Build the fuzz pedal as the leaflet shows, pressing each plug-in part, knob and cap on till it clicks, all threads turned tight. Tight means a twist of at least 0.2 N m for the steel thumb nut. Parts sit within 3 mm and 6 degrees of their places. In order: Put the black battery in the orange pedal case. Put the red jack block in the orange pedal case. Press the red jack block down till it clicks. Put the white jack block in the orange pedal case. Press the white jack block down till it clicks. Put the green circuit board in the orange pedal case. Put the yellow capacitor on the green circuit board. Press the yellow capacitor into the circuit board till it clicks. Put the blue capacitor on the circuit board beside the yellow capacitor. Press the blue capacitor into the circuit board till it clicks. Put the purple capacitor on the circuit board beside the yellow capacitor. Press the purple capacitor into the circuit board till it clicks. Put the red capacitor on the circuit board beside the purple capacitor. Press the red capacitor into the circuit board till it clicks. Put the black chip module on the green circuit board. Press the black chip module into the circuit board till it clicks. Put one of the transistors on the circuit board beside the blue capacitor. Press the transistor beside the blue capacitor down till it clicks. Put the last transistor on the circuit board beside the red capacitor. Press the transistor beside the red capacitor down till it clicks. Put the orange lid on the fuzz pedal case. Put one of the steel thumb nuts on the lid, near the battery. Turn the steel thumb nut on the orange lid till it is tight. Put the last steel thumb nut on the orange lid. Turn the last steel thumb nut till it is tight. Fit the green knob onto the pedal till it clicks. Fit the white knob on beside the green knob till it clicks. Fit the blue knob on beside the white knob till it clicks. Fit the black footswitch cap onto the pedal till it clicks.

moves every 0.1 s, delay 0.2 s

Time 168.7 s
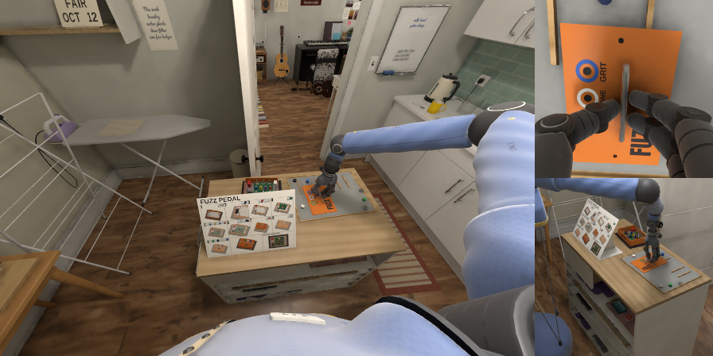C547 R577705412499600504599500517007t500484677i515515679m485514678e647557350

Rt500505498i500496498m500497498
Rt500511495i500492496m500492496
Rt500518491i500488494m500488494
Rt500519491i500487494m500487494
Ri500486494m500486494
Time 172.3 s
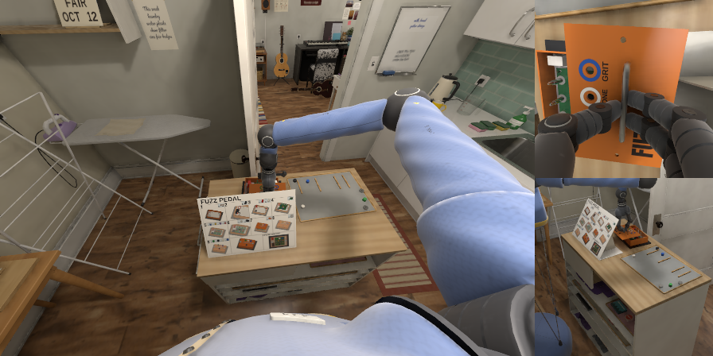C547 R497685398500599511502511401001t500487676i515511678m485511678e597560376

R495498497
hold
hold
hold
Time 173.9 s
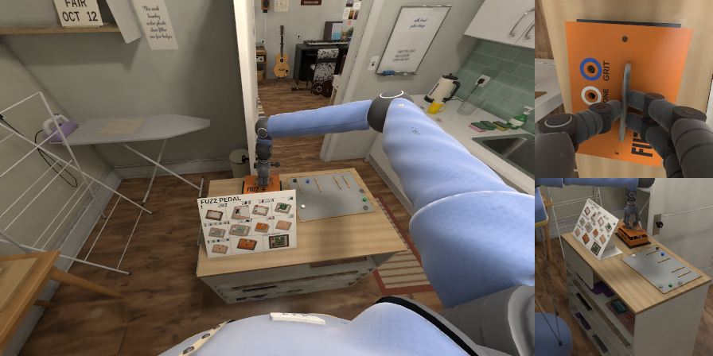C547 R493688420496599510502510401001t500488676i515511678m485511678e591562377

hold
hold
hold
hold
R499499499
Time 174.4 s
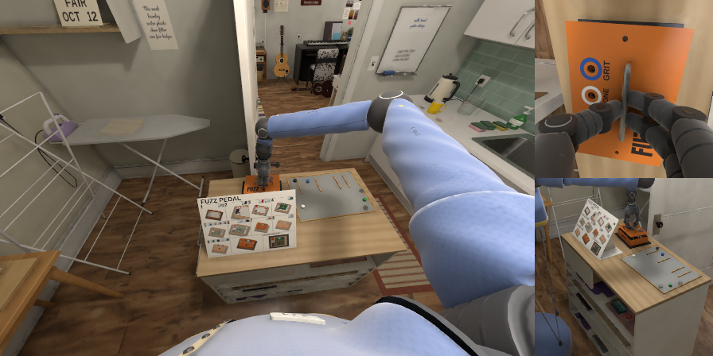C547 R493688420496599510502510401001t500488676i515511678m485511678e591562377

hold
hold
hold
R499497498501499501500
R499497498502498502500
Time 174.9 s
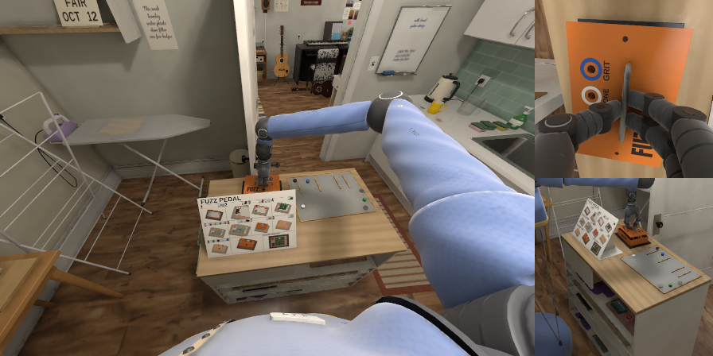C547 R493688420495599510502510401001t500488676i515511678m485511678e591562377

R499498498502499501500
R500499499
R499500499501500500500
R499502499
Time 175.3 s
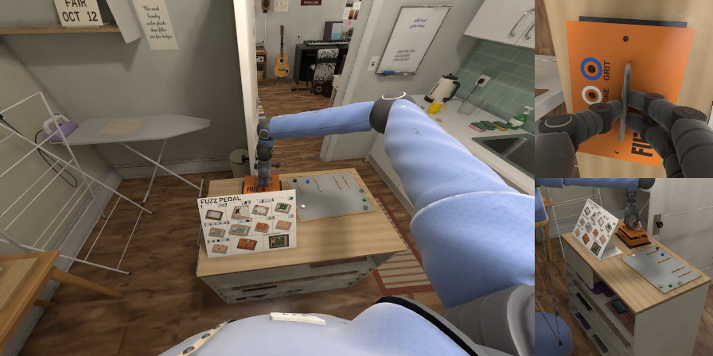C547 R492688420494599512503512401000t500488676i515511678m485511678e593562377

R499503499
R500502499
R500503499
R500504499
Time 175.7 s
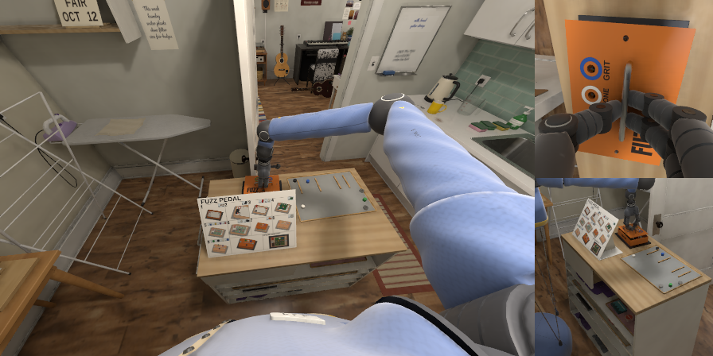C547 R492690420494599513503513401000t500488676i515510678m485511678e593564377

R500503499t500514494m500486494
R500503499
R500504499
R500505499i500492497
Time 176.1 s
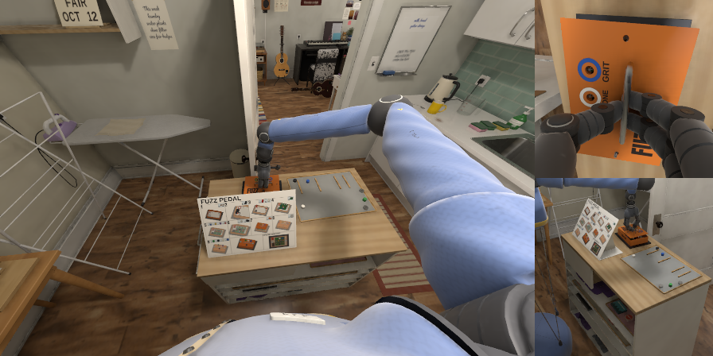C547 R492692421494599513503513401000t500491675i515507676m485509677e593565377

R500497499t500514493i500494498
R499493498
Ri500492497
hold
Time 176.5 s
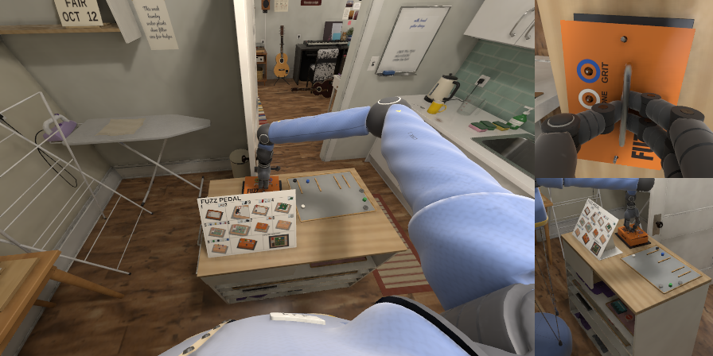C547 R492692421494599513503513401000t500492675i515506676m485507677e593565377

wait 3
R499497499
R499498499
R499500499
R499503499
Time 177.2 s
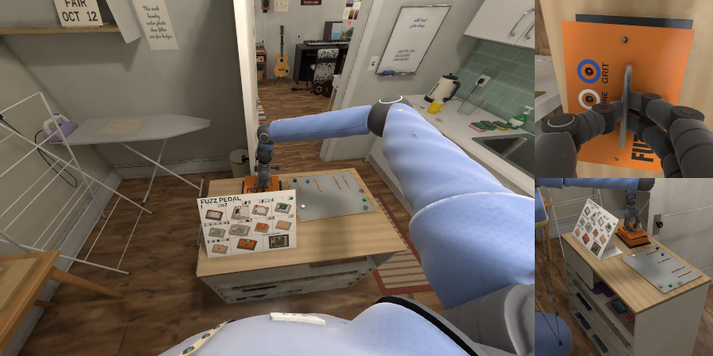C547 R492692421494599513503513401000t500492675i515506676m485506677e593565377

R499504499
R499503499
R499503498
R500505498
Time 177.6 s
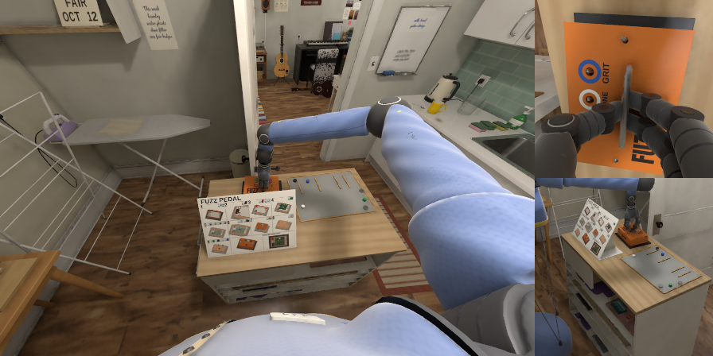C547 R492694421494599513503513401000t500492675i515506676m485506676e592566377

R500505498
R499498499
Ri500494499
R499498498
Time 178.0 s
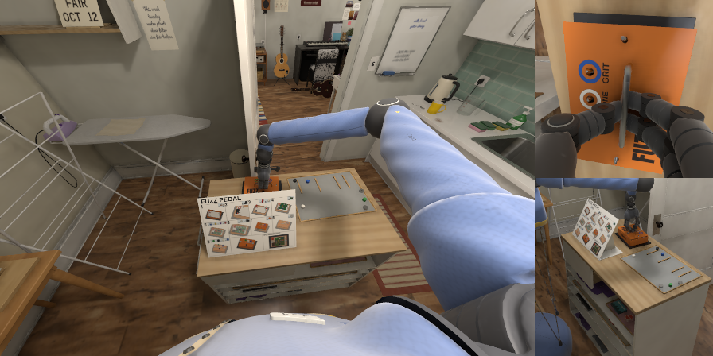C547 R492695421494599513503513401000t500492675i515505675m485506676e592567378

hold
hold
hold
R500498499
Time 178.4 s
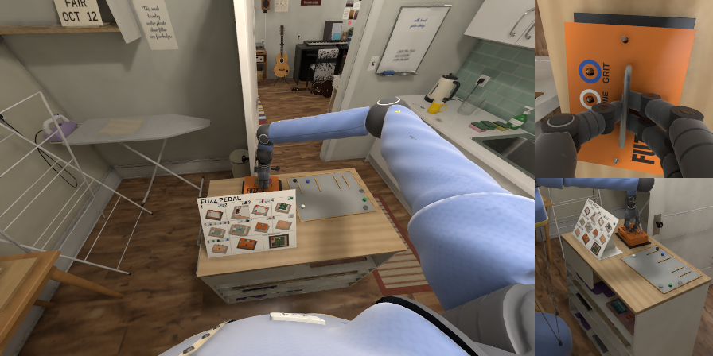C547 R492694421494599513503513401000t500492675i515505676m485506676e592566377

hold
R501498499
R501498500
R500498500
hold
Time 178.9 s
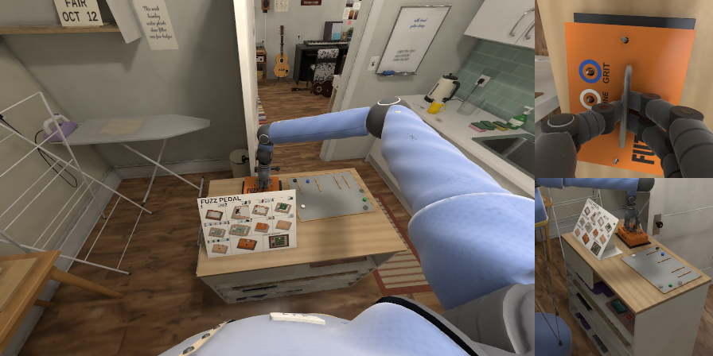C547 R493694421494599513503513401000t500492675i515506676m485506676e593566377

R498498499
hold
R498498498
hold
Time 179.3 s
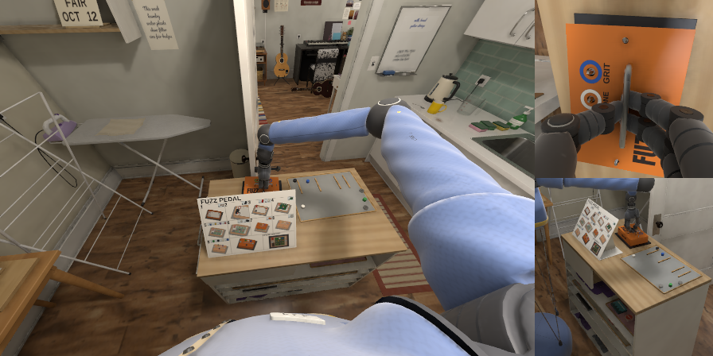C547 R493695421494599513503513401000t500492675i515506676m485506676e592567377

R499498497
hold
hold
R500498497
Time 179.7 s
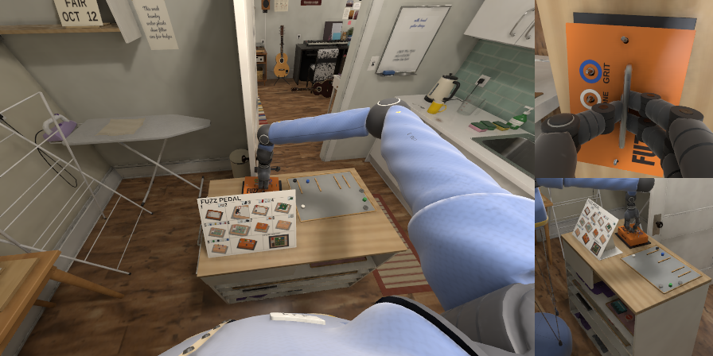C547 R492695421494599513503513401000t500492675i515505676m485505676e592567377

hold
R501499498
hold
R501499499
hold
R499499499
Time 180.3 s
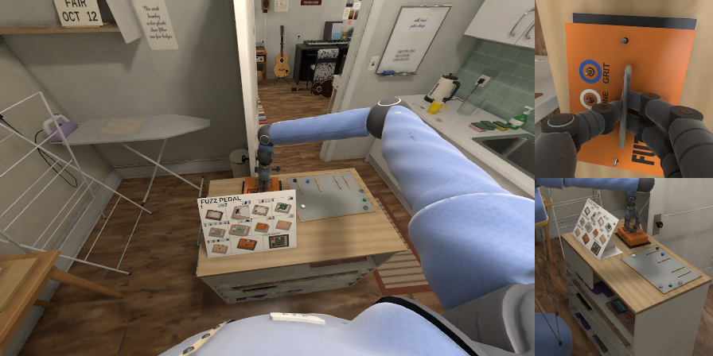C547 R493695421494599513503513401000t500492675i515505676m485505676e593567377

R498501499
R498502499
R499502499
hold
hold
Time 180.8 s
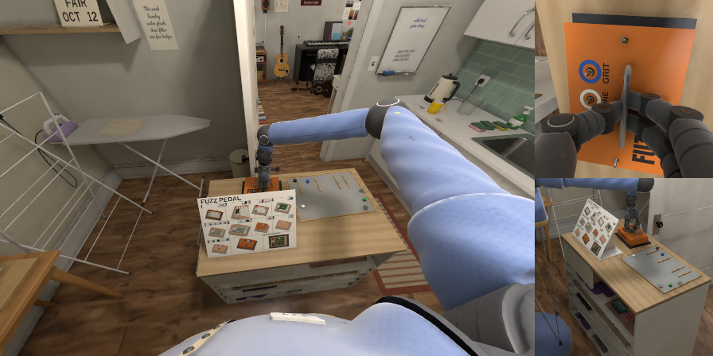C547 R493695421494599513503513401000t500492675i515505676m485505676e592567377

R499502499t500514493
hold
R498502500500500501500
hold
R497502500
Ri500492497m500491496
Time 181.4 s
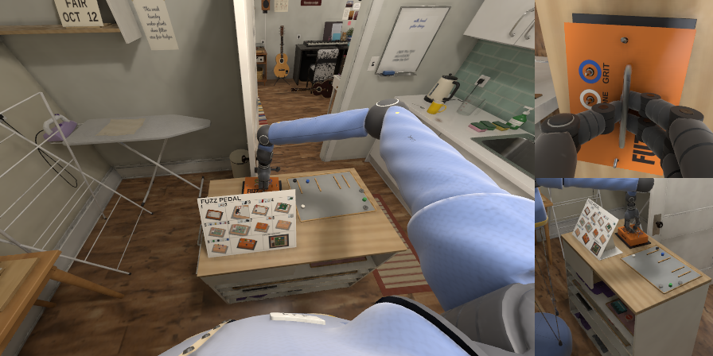C547 R493696421494599513502513401000t500492675i515505675m485506676e591568377

R498501498
hold
R499501497
hold
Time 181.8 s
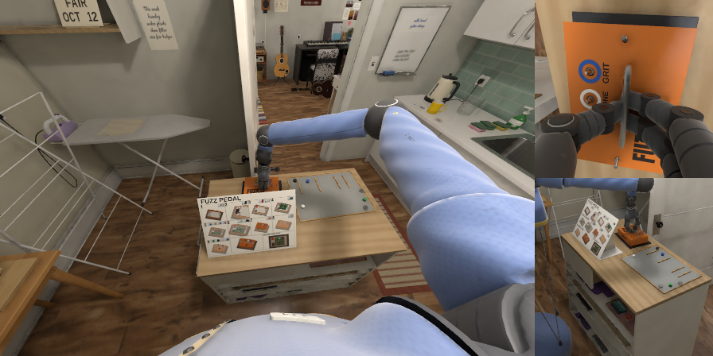C547 R492696422494599513502513401000t500492675i515505675m485506676e591568377

R500502497
hold
R501502497
R501502498
hold
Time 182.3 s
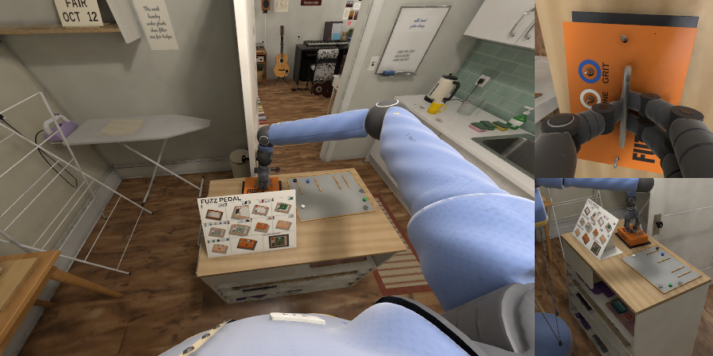C547 R492696421494599513502513401000t500492675i515505675m485505676e592568377

R501503499
R501503500
R499498499500500500500
hold
R499498499
hold
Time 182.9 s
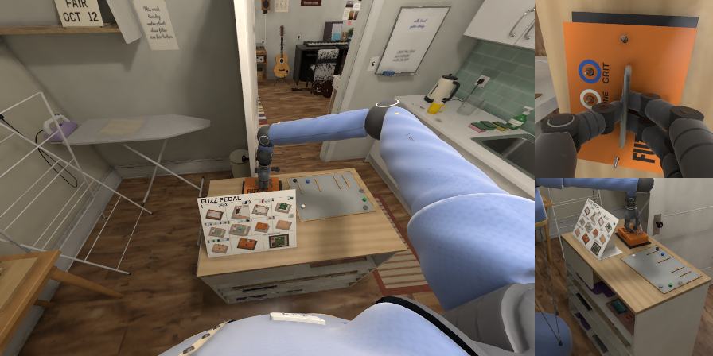C547 R493696422494599513502513401000t500492675i515505675m485506676e592568377

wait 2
Rt500513494
Rt500506497i500496499m500496498
Rt500499500i500500501m500501500
Rt500498500i500502500m500502500
Rt500497500i500503500m500503500
Rt500497500i500505500m500504500
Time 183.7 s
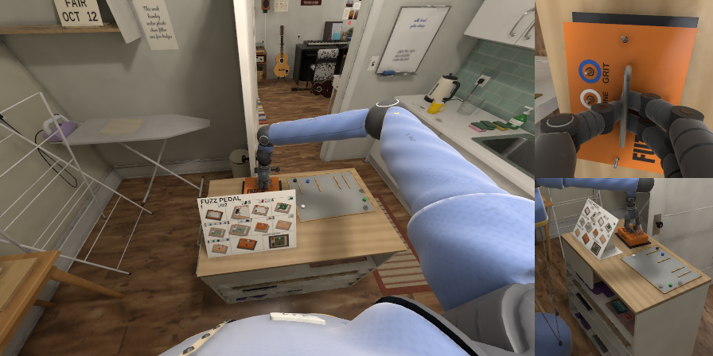C547 R492696421494599513502513401000t500490675i515505675m485507676e592568377

Rt500491501i500512502m500512501
Rt500490501i500516503m500516502
Rt500492501i500518503m500516502
Rt500495500i500517503m500513501
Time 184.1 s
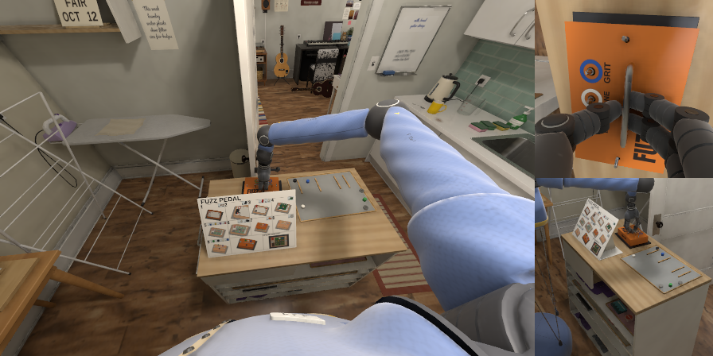C547 R492696421494599513502513401010t500482676i515513675m485515677e592567377

Rt500498500i500514503m500510501
Ri500512503
R499501498i500511504m500504502
hold
